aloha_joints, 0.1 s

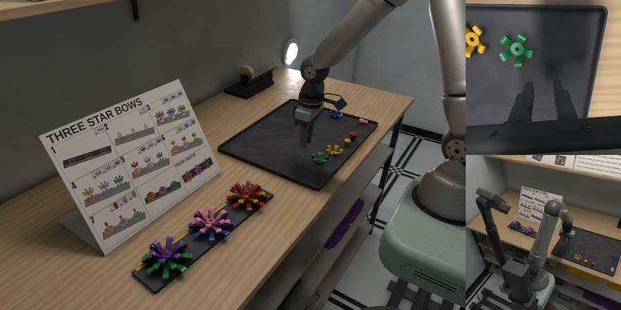R joints 23 21 18 125 -11 35 -2, 441 -50 891, 0 0 -100, -9 100 0, 24. Torso joints 495. Camera 50 863 1455, 49 -68 -53, -81 -59 0
[0.406, 0.370, 0.320, 2.179, -0.190, 0.616, -0.037, 0.22, 0.495]

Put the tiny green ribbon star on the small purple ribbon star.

[0.471, 0.402, 0.294, 2.196, -0.208, 0.572, -0.119, 0.22, 0.495]
